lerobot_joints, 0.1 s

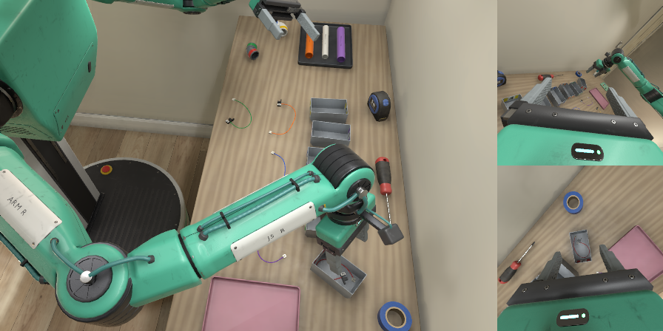R joints 87 36 -80 71 69 -91 -112, 772 -310 145, 24 -16 -96, -57 -82 0, 75. L joints 43 42 -28 116 -104 46 18, 636 133 282, 58 -79 -18, -68 -59 42, 110. Torso joints 541. Camera 628 -607 828, -8 56 -82, 99 13 -1
{"right_j1.pos": 86.5, "right_j2.pos": 36.0, "right_j3.pos": -79.7, "right_j4.pos": 71.4, "right_j5.pos": 68.8, "right_j6.pos": -90.7, "right_j7.pos": -111.5, "right_grip.pos": 69, "left_j1.pos": 43.5, "left_j2.pos": 42.4, "left_j3.pos": -27.8, "left_j4.pos": 115.8, "left_j5.pos": -104.2, "left_j6.pos": 45.5, "left_j7.pos": 18.2, "left_grip.pos": 100, "t1.pos": 541.2}

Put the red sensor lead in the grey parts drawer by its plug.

{"right_j1.pos": 88.0, "right_j2.pos": 36.4, "right_j3.pos": -78.8, "right_j4.pos": 74.0, "right_j5.pos": 69.6, "right_j6.pos": -93.6, "right_j7.pos": -110.1, "right_grip.pos": 75, "left_j1.pos": 43.5, "left_j2.pos": 42.3, "left_j3.pos": -27.9, "left_j4.pos": 115.8, "left_j5.pos": -104.3, "left_j6.pos": 45.5, "left_j7.pos": 18.2, "left_grip.pos": 100, "t1.pos": 541.2}
